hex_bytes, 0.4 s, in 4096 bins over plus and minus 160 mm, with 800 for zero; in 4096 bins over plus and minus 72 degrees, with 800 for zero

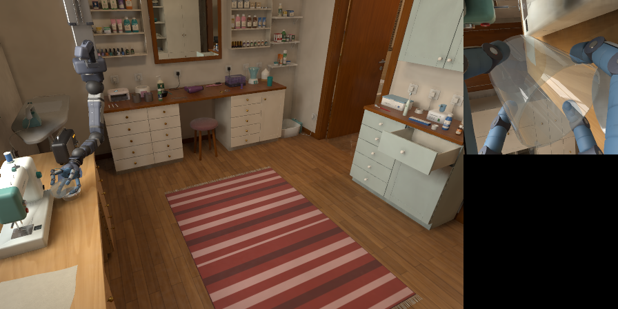R -860 831 1192, 7 26 -96, 69 68 23, 81, tips 0 -50 146, 47 1 146, 0 48 147, -50 0 147. Base. Camera 1036, 0 47 88, 100 0 0

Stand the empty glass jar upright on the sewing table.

7C67CD78B70490581B8E1800800800800800800800800800800800800800800800
